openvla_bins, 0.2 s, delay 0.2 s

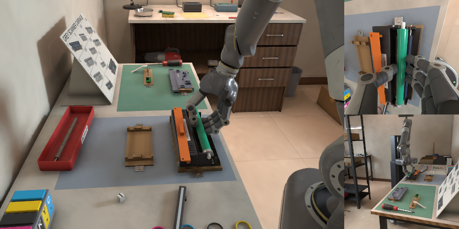R 92 26 918, -35 82 45, 93 26 25, 16, tips 0 -21 175, 30 18 178, 0 18 178, -30 18 178. Camera 547, 2 -86 -51

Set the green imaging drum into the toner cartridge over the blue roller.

128 128 128 128 128 128 3 128 122 132 128 131 130 128 131 129 128 131 129
